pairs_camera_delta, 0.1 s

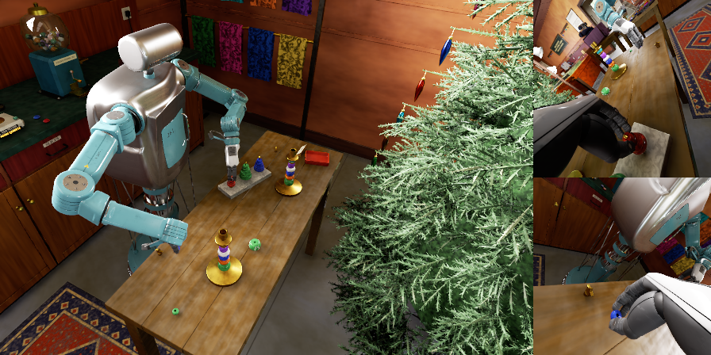R -312 240 1151, -6 77 64, -19 -64 75, 12, tips 15 33 125, 24 59 126, 6 60 125. L -154 -7 1438, -6 76 64, -23 -64 74, 14, tips 15 -32 124, 24 -61 126, 6 -60 125. Base. Camera 1010, 6 -76 -64

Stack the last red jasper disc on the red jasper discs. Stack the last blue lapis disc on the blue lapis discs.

R: position x=+29 y=-37 z=+33 rotation rx=-0.1 ry=+1.2 rz=+1.0 grip=-12 thumb thumb_x=+0 thumb_y=+4 thumb_z=-1 index index_x=-1 index_y=-3 index_z=-1 middle middle_x=+0 middle_y=-2 middle_z=-1 | L: position x=+0 y=-1 z=-1 grip=+4 thumb thumb_x=+0 thumb_y=+2 thumb_z=+0 index index_x=+0 index_y=-3 index_z=+0 middle middle_x=+0 middle_y=-2 middle_z=+0 | base forward=+0 left=+0 turn_left=+0.0
